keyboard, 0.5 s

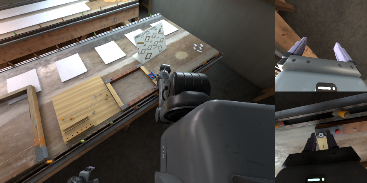R 209 808 541, 0 100 0, -82 0 -58, 36. L -316 871 -157, 0 100 0, -12 0 -99, 94. Base. Head -83 60. Camera 1654, 0 87 50, 100 0 0

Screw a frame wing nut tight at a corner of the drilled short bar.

R> q45 x33
